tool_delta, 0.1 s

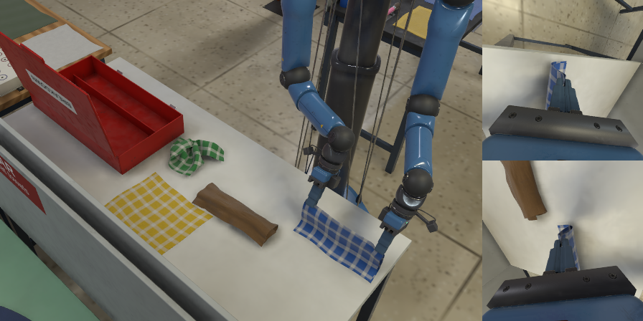R 248 1208 987, -30 89 -34, 60 45 66, 3. L 431 1208 822, -30 89 -33, -60 -45 -66, 3. Base. Camera 1305, 2 72 69, 100 -3 0

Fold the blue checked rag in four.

R500520505504500500502 L501482504496500500503 B500500500
